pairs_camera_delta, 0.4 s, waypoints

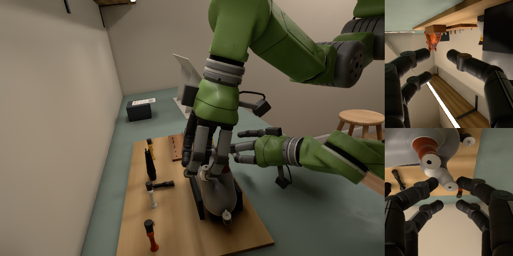R 10 66 393, -23 92 33, 15 36 -92, 23, tips 18 -21 147, 18 18 147, -18 18 147, -18 -16 147. L 111 45 588, -61 -2 79, -77 26 -58, 21, tips 18 4 145, 18 -33 147, -18 -33 146, -18 108 124. Base. Camera 359, -12 -92 -38

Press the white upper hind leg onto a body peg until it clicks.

R: position x=-2 y=+1 z=+1 rotation rx=-0.1 ry=+4.2 rz=+0.7 grip=+1 thumb thumb_x=+0 thumb_y=+0 thumb_z=+0 index index_x=+0 index_y=+2 index_z=+1 middle middle_x=+0 middle_y=-7 middle_z=+0 ring ring_x=+0 ring_y=+8 ring_z=+0 | L: position x=+4 y=+12 z=+5 rotation rx=+2.3 ry=+1.2 rz=-3.4 grip=+1 thumb thumb_x=+0 thumb_y=+0 thumb_z=+0 index index_x=+0 index_y=+0 index_z=+0 middle middle_x=+0 middle_y=+0 middle_z=+0 ring ring_x=+0 ring_y=-2 ring_z=+2 | base forward=+0 left=+0 turn_left=+0.0
